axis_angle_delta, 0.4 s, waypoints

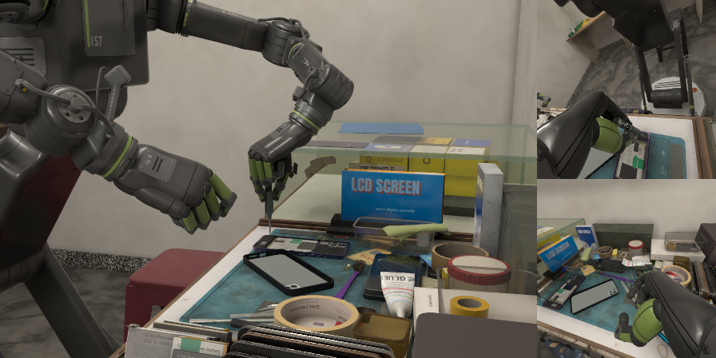R 370 -243 135, 0 65 -76, 100 0 0, 16, tips 17 25 107, 17 69 108, 6 44 74, -10 40 66, -21 39 59. L 369 60 93, -5 5 -100, 82 58 -2, 2, tips 17 -34 124, 16 -56 126, 6 -45 62, -10 -44 56, -20 -38 54. Base. Camera 690 -953 349, -29 93 -21, 95 30 -1

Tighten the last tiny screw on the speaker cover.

right position: 0.0 0.0 0.0; gripper: 1.6; thumb: 0.0 -0.1 0.0; index: 0.0 0.1 0.0; middle: 0.0 0.0 -0.1; little: 0.0 0.0 0.0
left position: 0.0 -0.1 -0.1; rotation: -0.90 -0.44 0.08 0.2; gripper: 0.0; thumb: 0.1 -1.8 -0.6; index: 0.4 1.9 -0.8; middle: 0.0 0.0 0.0; ring: 0.0 0.0 0.0; little: 0.1 0.0 0.0
base: 0.0 0.0 0.0
